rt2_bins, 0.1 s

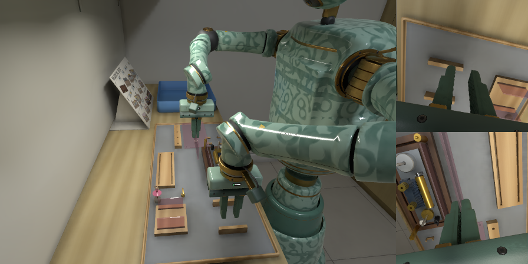R 444 -3 159, 1 1 -100, 100 0 1, 2. L 397 327 134, -1 0 -100, 100 -1 -1, 20. Base. Camera 528 703 570, -11 -86 -49, -99 11 3

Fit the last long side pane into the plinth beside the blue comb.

0 109 128 128 128 128 128 255 128 128 128 128 128 128 209 128 128 128
